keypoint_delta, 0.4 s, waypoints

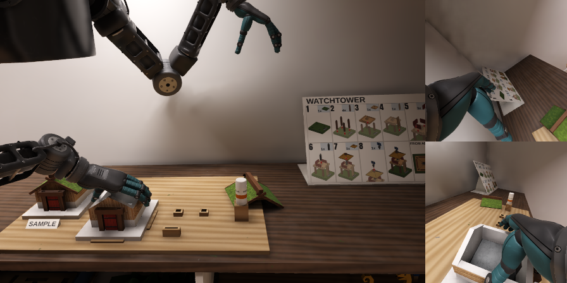R -258 389 786, 9 90 42, 99 -7 -8, 96, tips 16 -28 114, 21 121 114, 4 121 116, -12 122 112. L 134 24 1019, 0 100 0, -100 0 5, 96, tips 15 12 123, 21 -106 124, 4 -106 125, -13 -107 122. Base. Camera 456, -1 29 96, 100 4 0

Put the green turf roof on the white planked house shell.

R499487495499501500499500500t498502500i500500500m500500500r500500500 L500500500 B500500500
